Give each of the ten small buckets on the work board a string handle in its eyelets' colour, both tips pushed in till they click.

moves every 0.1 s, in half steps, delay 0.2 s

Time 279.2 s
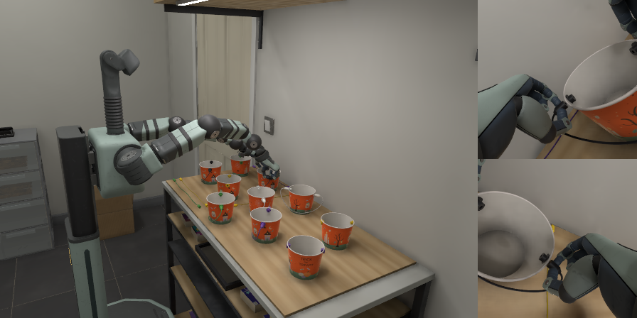C519 R538649619490599510599511494001t514528590i516546591m505538552r491536547e472577567 L537650655539591487408537487001t515471590i515453592m505463553r492463547e426599658

hold
R494500508502496514500 L496500480500504487500e495520513
R496500509501496530500 L496502480501506471500
R496500512500496536500 L496504482500508464500
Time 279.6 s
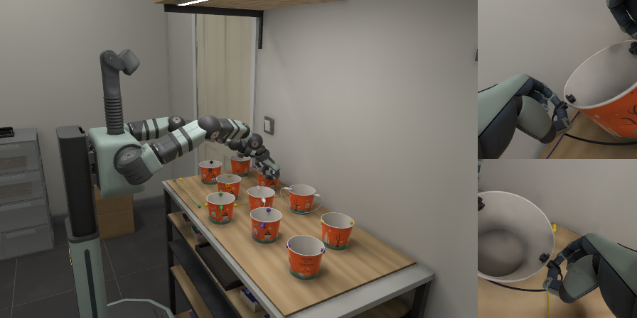C519 R538649619487599510599513494001t515528590i516546591m505538552r491536547e472578568 L537650655541590487409540488001t515471590i515453592m505463553r492463547e426599660

R495500513500496531500 L496502485500508469500
R492500512501494507500 L498500481500506491500
R487500507500496482500 L500500478500504518500
R485496504500498469500 L499498475499504533500
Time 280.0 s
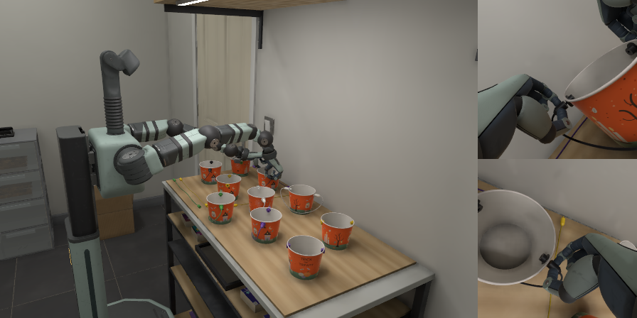C519 R539649619467594510594533495001t514528590i516546591m505538552r491536547e471590576 L537650655558580487419557491001t515471590i515453592m505463553r492463547e422604666

R485496504500498464500 L498500477497502537500
R489498508501496462500 L501500480499502538500
R491498509503496468500 L499502484499502533500
R493498510502498492500 L496502485498502508500
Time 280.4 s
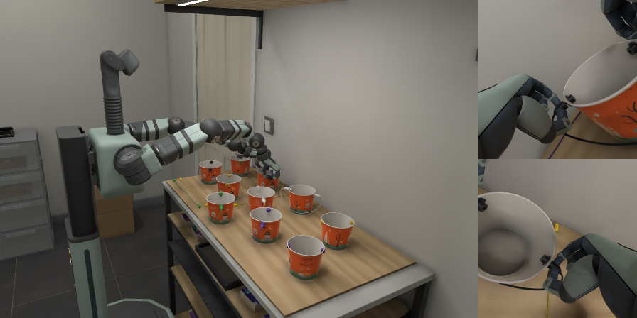C519 R538649619488599509599512496001t514528590i516546591m505538552r491536547e473581568 L537650655540590485408539491001t515471590i516453591m505463553r492463547e425600661

R495498511501500516500 L495500484499502484500
R494498513500498518500 L494500486500502482500
L494500486
R494498508501498503500
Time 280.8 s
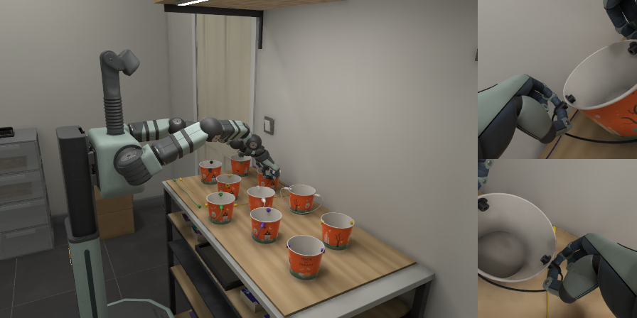C519 R538649619490599510599511496001t514528590i516546591m505538552r491536547e474580566 L537650655538591485408537491001t515471590i515453592m505463553r492463547e427600657

hold
hold
hold
R493500510500498513500 L497500483501504485500
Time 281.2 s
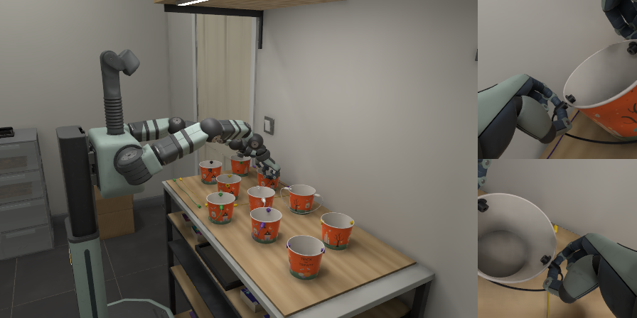C519 R538649619488599510599513497001t514528590i516546591m505538552r491536547e474580567 L537650655539591486408538491001t515471590i515453592m505463553r492463547e426600659

R496502509499500529500 L496500482502506470500
R496502512500500536500 L495502484500506464500e484534532
R493498514502498532500e480568557 L495502484500504469500e488542523
R488496514502496510500e490538529 L497500483499504488500e498522504
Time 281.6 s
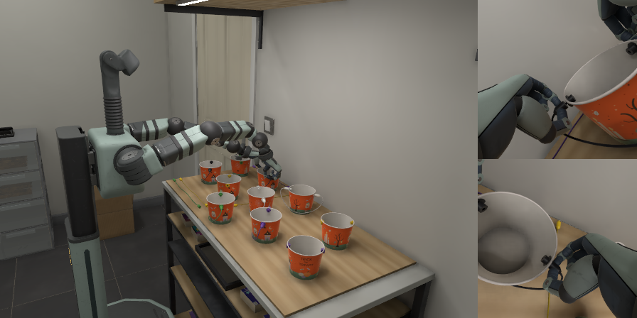C519 R539650619475596509597525495001t514528590i516546591m505538552r491536547e473584571 L538650654551585486414551493001t515471590i515453592m505463553r492463547e424601663

R487500503500498487500e500490496 L499500475498504513500
R487502500498498472500e512456463 L500498478499504529500
R486496502499498466500e519446445 L500500478498504535500
R487496504501498462500e518464451 L501502480499502538500
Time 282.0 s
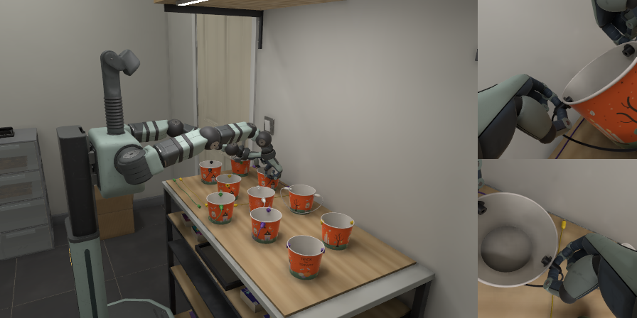C519 R539650620473596510596527496001t514528590i516546591m505538552r491536547e471591577 L538650655553584485415553493001t515471590i516453591m505463553r492463547e422604666

R489496508501498462500 L499502484499502538500
R493496510501498480500t506514494 L496502485499502520500
R496498509502498510500 L495502484500500491500
R495498511501498521500 L492500485499500479500
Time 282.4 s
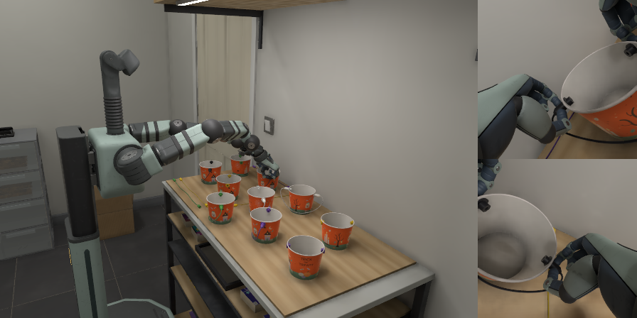C519 R538649620497600509600503497001t514528590i516546591m505538552r491536547e475581565 L538650654531594484405530494001t514471590i516453591m505463553r492463547e428602654

hold
hold
hold
R495496506
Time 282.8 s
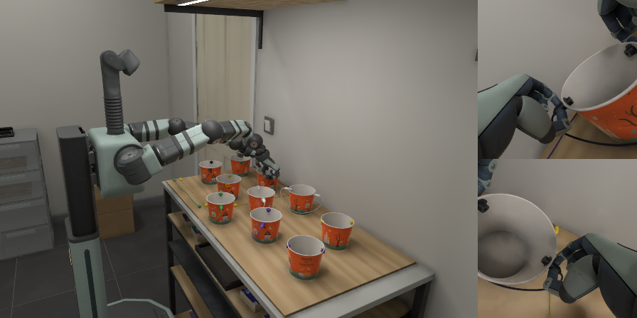C519 R538649620488599509599512497001t514528590i516546591m505538552r491536547e475582567 L537650654539591485408539493001t514471590i515453592m505463553r492463547e426601659

hold
hold
R492498507 L497500487500506500500
R492498503t505511495i503488491 L498500490500508500500t504488496i503513491
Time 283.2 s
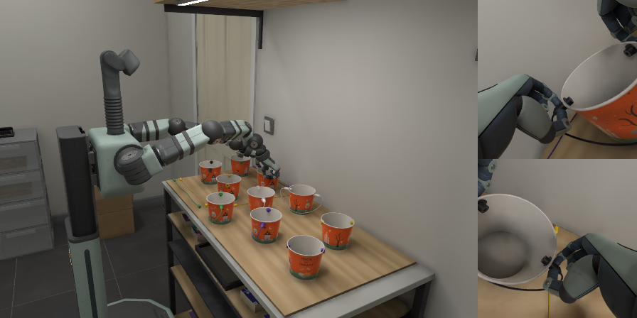C519 R538649620488599510599512497001t514528590i516546591m505538552r491536547e475582567 L538650654539591485408538493001t514471590i515453592m505463553r492463547e426601659

R494498499t502504499i501495498 L497500492501508498500t501496499i501505498
R495498497t499500500i501500500 L496500496501506498500t500501500i500499500
R496498498t499499500i500501500 L496500496
R496498498 Lt500501499
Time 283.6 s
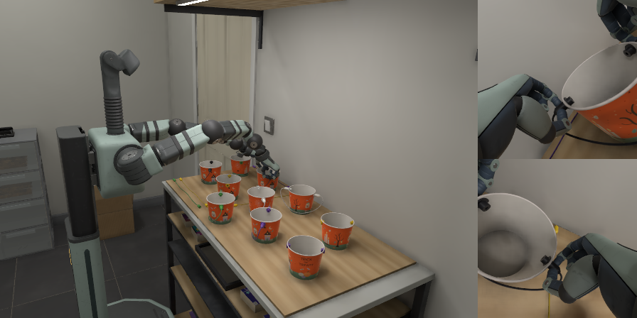C519 R538649619488599510599512497002t515528590i516546592m505538552r491536547e475582566 L538650654539591483408539496001t514472590i515453592m505463553r492463547e426602659

R496498498t500499499i499501499 Lt500501500i500499500
Rt501497499i500503499 Lt500503500i499497500
R496496498t500493500i499509500m500499503r500499502 L494498499t500507500i499491499m500501503r500501502
R496492498t500493501i499510500m500499506r500498505 L493492501t500508501i499490499m500500505r500501504
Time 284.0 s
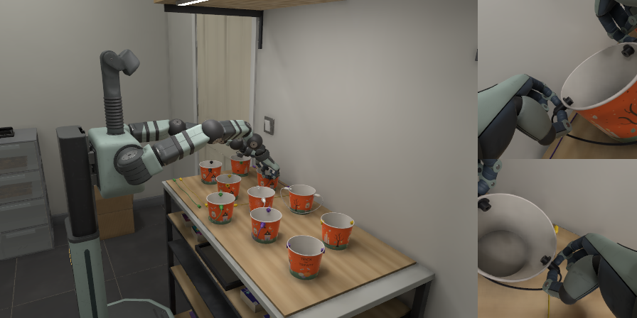C519 R538649619488599510599512498005t514526590i515549592m505538552r491536547e475582566 L538650654539591483408539498004t514474590i515451592m505463553r492463547e426602659

R498478495t500496501i499507500m500498506r500498505 L488474505t500504500i499494500m500500505r500501504
R499460488t500500501m500500506r500499505 L486458511t501500500m500500505r500501505
R497448479m500500504r500500504 L488442519m500500504r500501504
R490446466500498500500 L489434526499500502500m500500503r500501504
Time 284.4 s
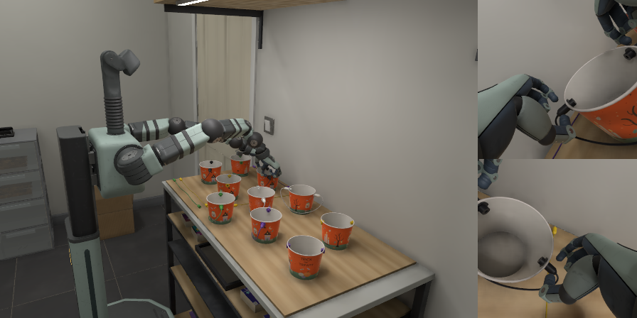C519 R538646619488599510599512498016t514519591i514558591m505536558r491534551e475581566 L537647654539591483408539498015t514480591i514442591m505463558r492464551e425600660

R471444454503488499500i500499500m500500502r500500502 L465436529499494506500m500500502e478460527
R446444446504478496500m500500501 L434444529497488510500
R429446446507470495500 L409454526496484512500
R420452451507466495500 L395466521497482514500
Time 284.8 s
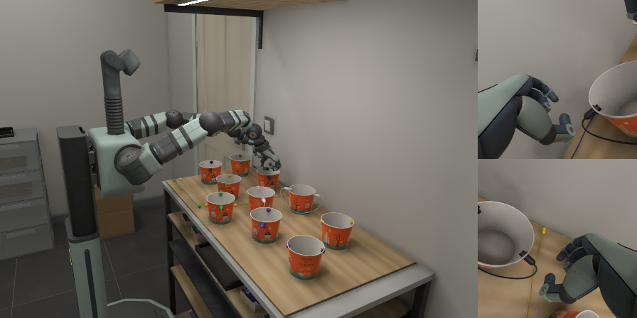C519 R535635612488599510599511503015t514520591i514558591m505537562r491534555e474572557 L532635660537592483407536495014t514479590i514442592m505463562r492466555e422592664

R420456453507466495500 L393474518496482516500
R424458455507466495500e484490398 L394478519496482516500
R429460455506466496500e483500404 L396480519496482516500
R429462458506468496500e481504414 L397478518496482516500
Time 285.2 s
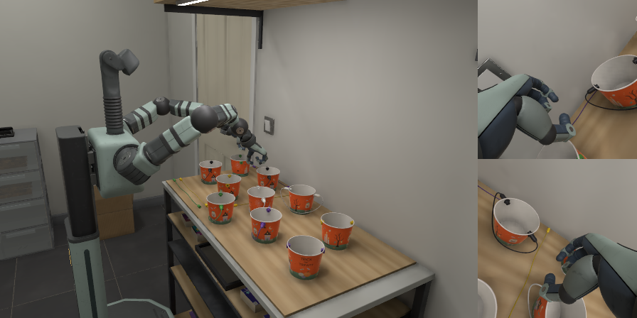C519 R521626602491599513597506524014t514520591i514557591m505537562r491534555e473563531 L513628664531594485406528483014t514479590i514442592m505463562r492466555e406579677

R439468465504474496500e481506430 L397476518495482515500
R454476472504480497500 L396476519495482513500
R476486486 L395478521497482514500
R491494496500496500500 L396480519496482516500
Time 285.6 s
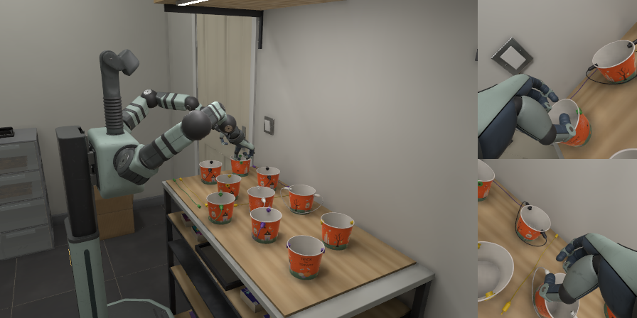C519 R507618594492598515589500545014t514520591i514557591m505537562r491534555e468563511 L492624668523596486406518470014t514479590i514442592m505463562r492466555e390572684

R497500501 L399480519496484516500
L403480519496484516500
L419482515498486513500
L437486509497490510500
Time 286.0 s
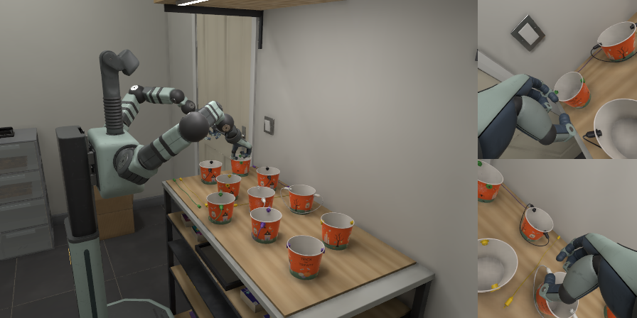C519 R504617592491598515587500550014t514520591i514557591m505537562r491534555e467564508 L467619673514598486410506456014t514479590i514442592m505463562r492466555e375567687

L466492505499494506500
L488496501
hold
hold
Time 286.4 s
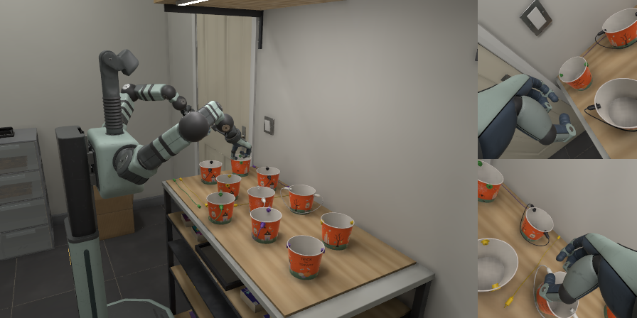C519 R504617592491598515587500550014t514520591i514557591m505537562r491534555e467564508 L456617675509598485413501450014t514479590i514442592m505463562r492466555e366566688

hold
hold
hold
R499496497 L499498497
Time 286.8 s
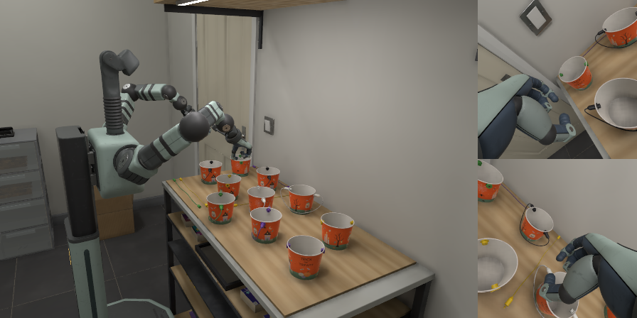C519 R504617592491598515587500550014t514520591i514557591m505537562r491534555e467564508 L456617675509599485413500450014t514479590i514442592m505463562r492466555e366565687

hold
hold
hold
B500500501
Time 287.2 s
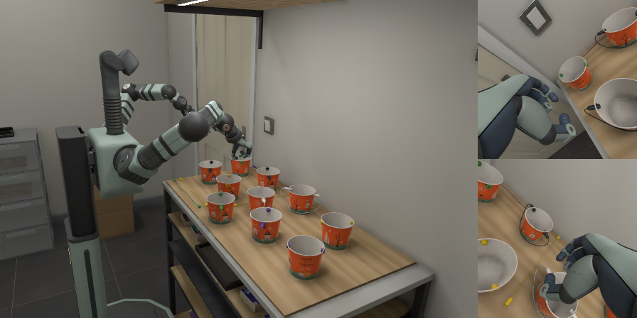C519 R504616592491598515587500550014t514520591i514557591m505537562r491534555e467564508 L457617674509599485413500450014t514479590i514442592m505463562r492466555e366565687

B500500506
B501501516
B501502529
B501503541
B502504551
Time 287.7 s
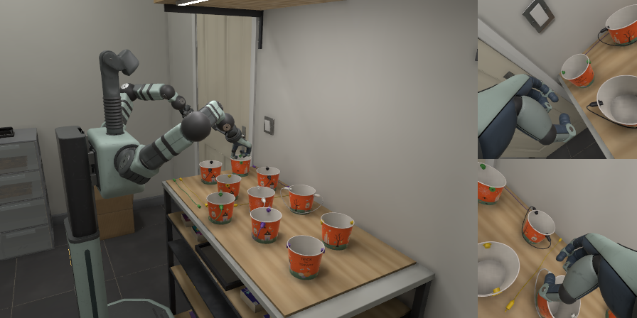C519 R504616596491598515585500552014t514520591i514557591m505537562r491534555e468564510 L454616677509599486415500447014t514479590i514442592m505463562r492466555e364565687

B502505560
B502505568
B502506574
B503506578
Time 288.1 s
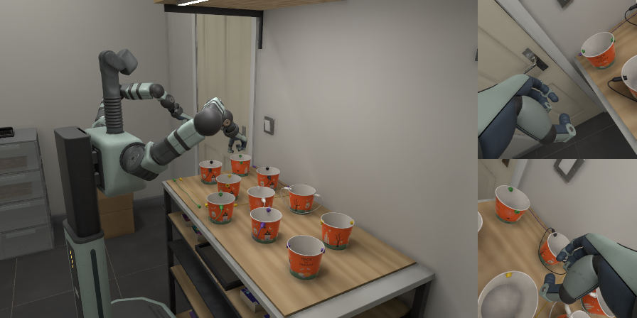C519 R498617618489598513576500565014t514520591i514557591m505537562r491534555e476564526 L436617691511599487424500435014t514479590i514442592m505463562r492466555e348565687

B503506580
B502506580
B502506578
B502506574
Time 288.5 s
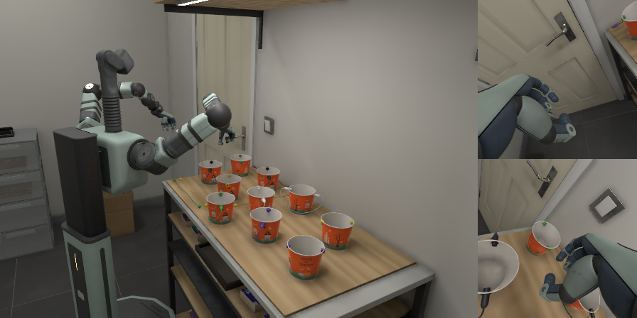C519 R485616645486598511561500579014t514520591i514557591m505537562r491534555e483564553 L410617704514599490439500421014t514479590i514442592m505463562r492466555e322565681

B502505569
B502505561
B502504552
B502503542
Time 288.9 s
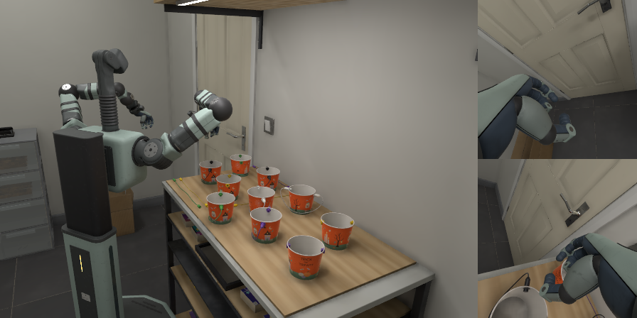C519 R463616673484598507540500591014t514520591i514557591m505537562r491534555e484564581 L376617712516599493460500409014t514479590i514442592m505463562r492466555e298565670

B501502531
B501501519
B500501508
hold
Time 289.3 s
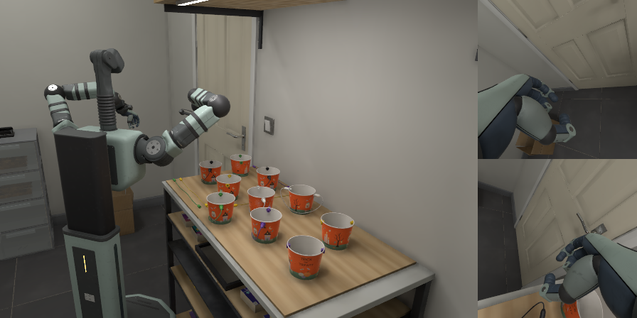C519 R451616685483598505530500595014t514520591i514557591m505537562r491534555e481564597 L360617713516599495470500404014t514479590i514442592m505463562r492466555e286565662

hold
hold
hold
R523508507497508496500t500498499i499503500
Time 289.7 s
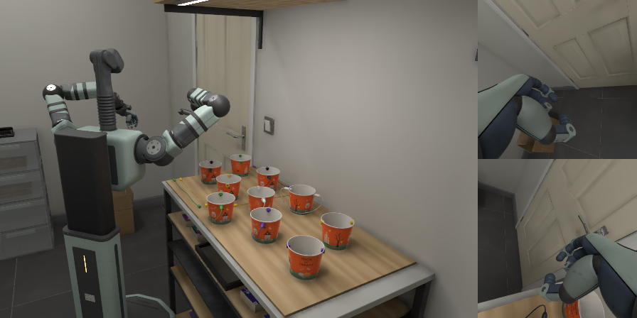C519 R450616685483598505529500596014t514520591i514557591m505537562r491534555e481564599 L359617713516599495471500404014t514479590i514442592m505463562r492466555e285565661

R551516514495518493500t500495499i499506500
R577526525492526489500t499492500i499509500
R590530530492530489500t499490501i499510501
R598532532490534488500t499489505i499511505
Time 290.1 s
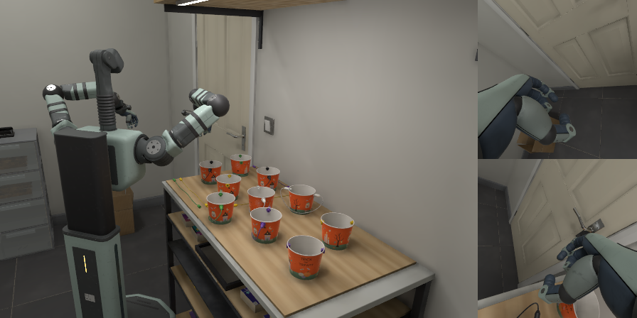C519 R455618687486599504535501594017t514518590i514560591m505537562r491534555e480564600 L359617713516599495471500404014t514479590i514442592m505463562r492466555e285565661

R600532532491534487500t500488509i500509508
R598532532491534487500t500489511i500511511
R598532532491534487500t501489509i500509509
R598532532489534486500i500507505
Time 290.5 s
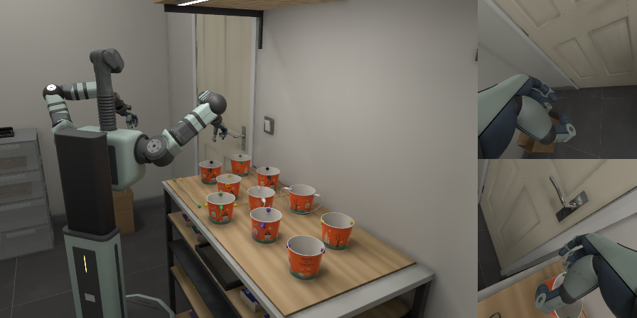C519 R479626695495600499558504581040t513504598i513575598m505537562r491534555e477564609 L359617713516599495471500404014t514479590i514442592m505463562r492466555e285565661

R597534533489534486500t500496502i500504501
R596532532491532487500t499498500
R592530531493530487500
R580526524494528490500
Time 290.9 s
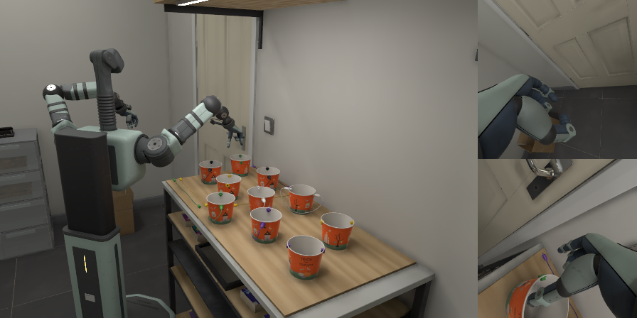C519 R500633702503599490577504564055t513494605i512585605m505537562r491534555e470569624 L359617713516599495471500404014t514479590i514442592m505463562r492466555e285565661

R561518517496522491500e441590582
R532506512e455564554
R509498504500504496500
R500496496
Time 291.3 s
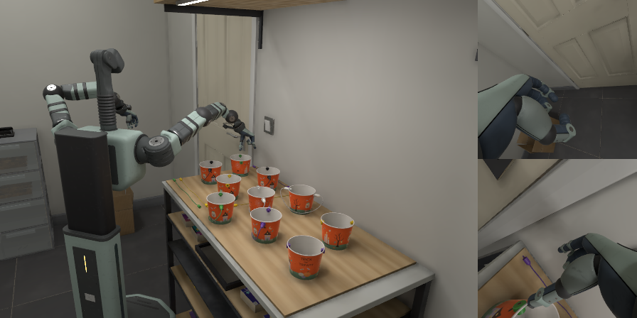C519 R515639707507598484587501549055t512493604i512586605m505537562r491534555e459584641 L359617713516599495471500404014t514479590i514442592m505463562r492466555e285565661

hold
hold
hold
hold
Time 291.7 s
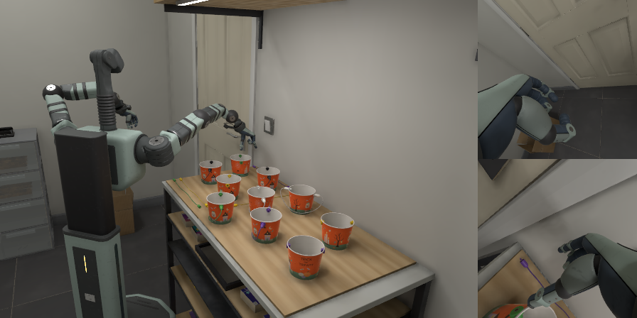C519 R516639707508598484588500548056t512493604i512586605m505537562r491534555e457587644 L359617713516599496471500404014t514479590i514442592m505463562r492466555e285565660

R499502493
hold
hold
R498498495
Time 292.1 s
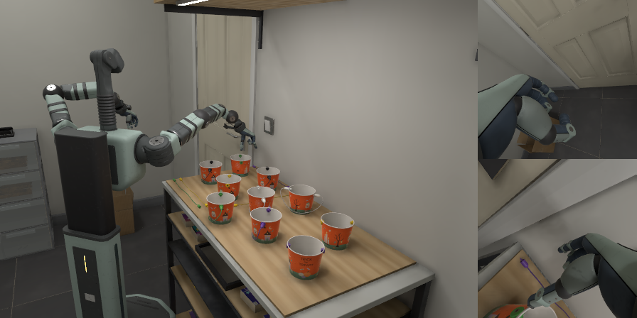C519 R516639707508598484588500548056t512493604i512586605m505537562r491534555e457587644 L359617713516599495471500404014t514479590i514442592m505463562r492466555e285565661

hold
R498510495
R502534492
R504562488502502501500
R505582489
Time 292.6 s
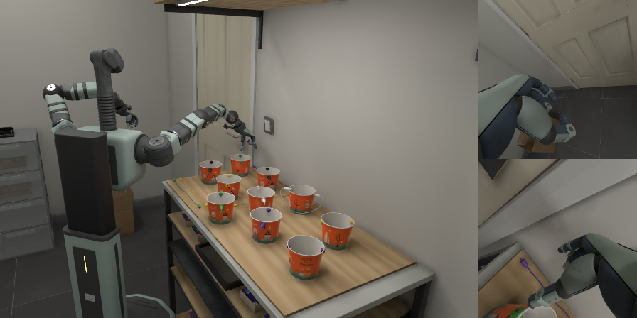C519 R516640707508598484588500548056t512493604i512586605m505537562r491534555e457587643 L359617713516599495471500404014t514479590i514442592m505463562r492466555e285565661

R505586489
R502574492
R496554494
R494536495
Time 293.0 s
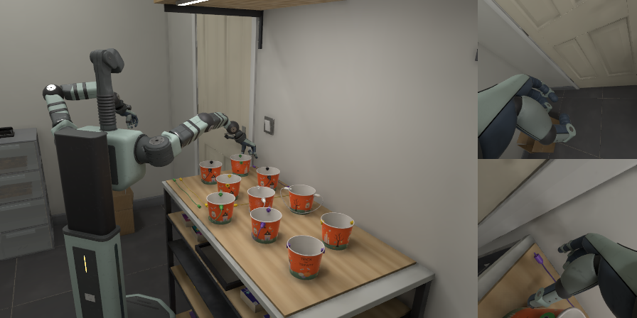C519 R517655706508599485588500547056t512493604i512586605m505537562r491534555e462591642 L359617713516599495471500404014t514479590i514442592m505463562r492466555e285565661

R488522492
R477510484
R470498480
R468492479
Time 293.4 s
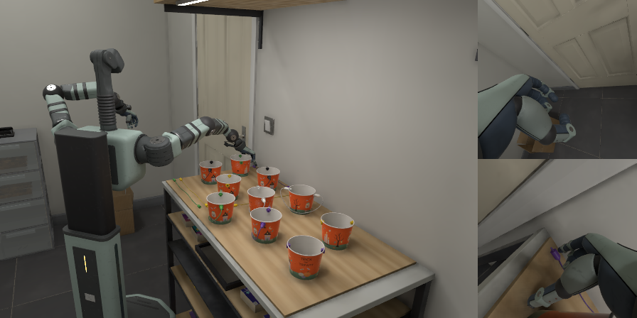C519 R516664705508599485588500547056t512493604i512586605m505537562r491534555e464595642 L359617713516599495471500404014t514479590i514442592m505463562r492466555e285565661

R475484483
R488470492
R501466498t500504500i500497500
R504480500499502502500t500507497i500493498
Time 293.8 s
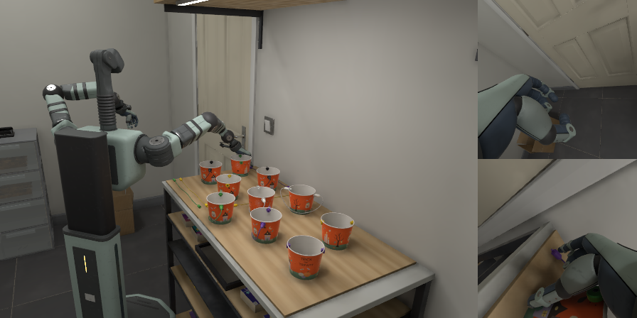C519 R510663702508599485588500548056t512493604i512586605m505537562r491534555e466588638 L359617713516599495471500404014t514479590i514442592m505463562r492466555e285565661

R504494500t500510492i500491493
R504500500499500502500t500511488i500491489
R504498500499498502500t500510489i500491489
R504498497499500502500t501510493i501491493
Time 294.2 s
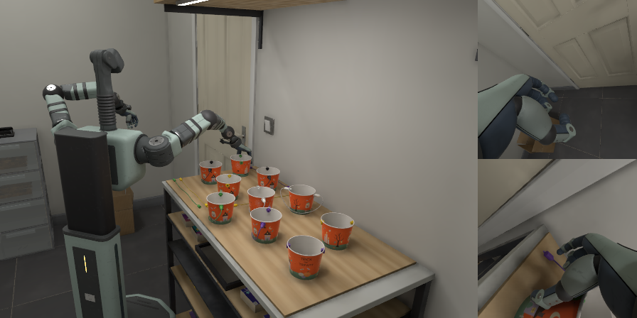C519 R511659702507599485588501547046t513499603i512579604m505537562r491534555e466587638 L359617713516599495471500404014t514479590i514442592m505463562r492466555e285565661

R504498497499500502500t501510497i501491497
R503498499499500502500t501509499i501490499
R503498499499500502500t500504499i500494499
R504498497499500502500i501495500
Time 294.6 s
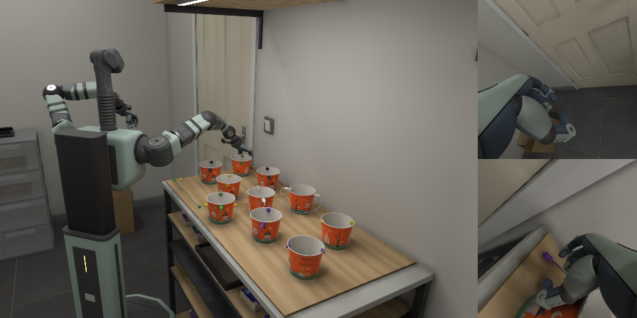C519 R512659703506599484588502547027t513512591i513567592m505537562r491534555e465588639 L359617713516599495471500404014t514479590i514442592m505463562r492466555e285565661

R504500497t500499500
R504500497499500502500t500501500
R504498497t501503500
R503498499499500502500t500502500i500497499
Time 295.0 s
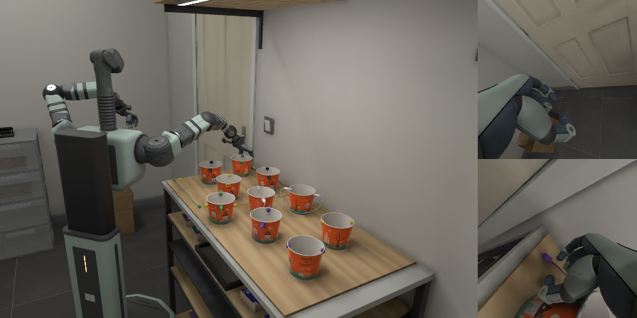C519 R513659703504598483588504547017t514518590i514558592m505537562r491534555e465589640 L359617713516599495471500404014t514479590i514442592m505463562r492466555e285565661

R503498499i500500499
R503498499499500502500t500501500i500501500
R502498496
hold
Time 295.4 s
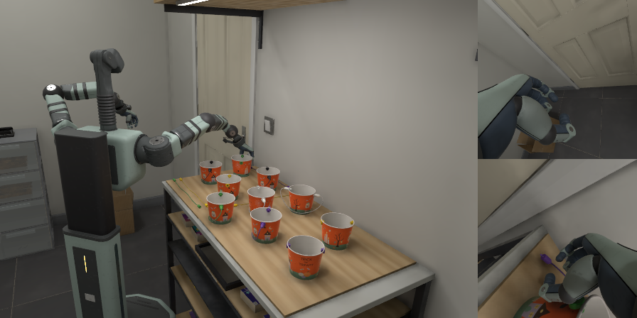C519 R514659704503598482588506547014t514520591i514556591m505537562r491534555e464590641 L359617713516599495471500404014t514479590i514442592m505463562r492466555e285565661

hold
hold
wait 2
R499498497
hold
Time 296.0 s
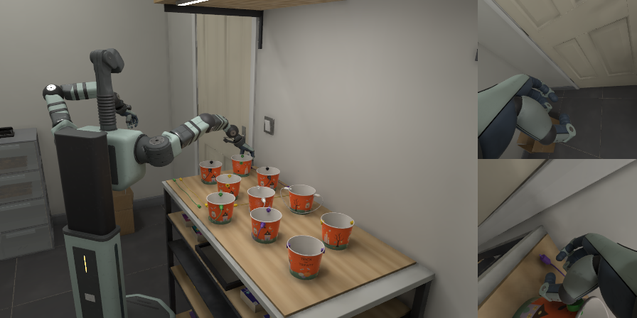C519 R514659704503598482588506547014t514521590i514558592m505537562r491534555e463591641 L359617713516599495471500404014t514479590i514442592m505463562r492466555e285565661

hold
hold
R504504497499492502500
R510510498498484504500
R516516499497478505500
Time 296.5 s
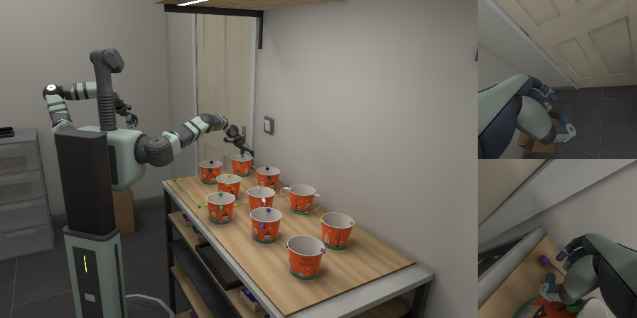C519 R514659704503598482588506547014t514521590i514558592m505537562r491534555e463591641 L359617713516599495471500404014t514479590i514442592m505463562r492466555e285565661

R517518502496476504500
R517520502496478504500
R513522502498480504500
R508524497499488502500
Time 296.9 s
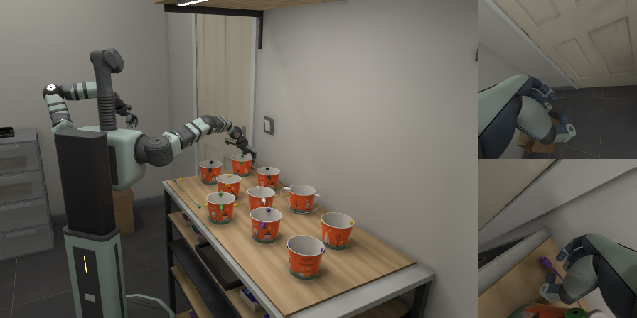C519 R517662704502598480580510559014t514521590i514558592m505537562r491534555e465593640 L359617713516599495471500404014t514479590i514442592m505463562r492466555e285565661

R504524496
R500514496500498500500
hold
hold
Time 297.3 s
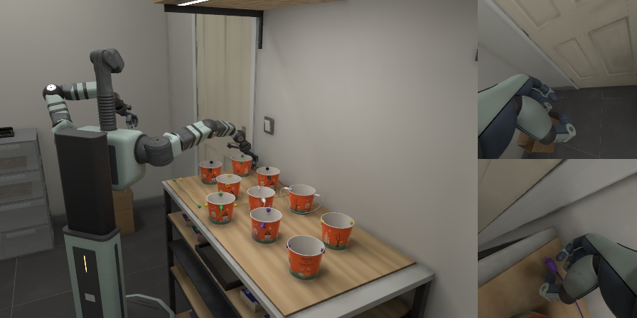C519 R520667705503598479574512566014t514521590i514558592m505537562r491534555e466598640 L359617713516599495471500404014t514479590i514442592m505463562r492466555e285565661

Rt500502500i500498500
Rt500505500i500495500
hold
Ri500495500
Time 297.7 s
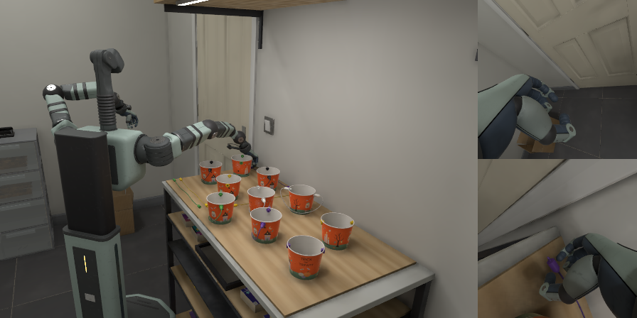C519 R520668705503598479574512566012t514522590i514557592m505537562r491534555e466598640 L359617713516599495471500404014t514479590i514442592m505463562r492466555e285565661

Ri501495500
Ri501495500
Rt501502500i501495500
Rt500503500i500495500
